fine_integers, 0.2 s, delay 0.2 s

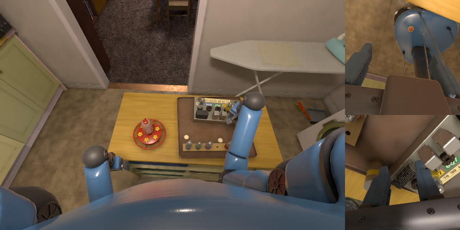R 429 -366 157, 17 -7 -98, 77 63 9, 41. L 248 241 117, 0 0 -100, 0 -100 0, 94. Base. Camera 97 -7 836, 50 -5 -86, -10 -100 0
42905,-36638,15658,12839,26626,162,4050,24802,24083,11674,-31407,4,27,9400,0,0,0

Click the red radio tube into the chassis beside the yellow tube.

36444,-35127,14801,724,29859,-957,4101,24795,24079,11673,-31407,5,20,9400,13,1,-1
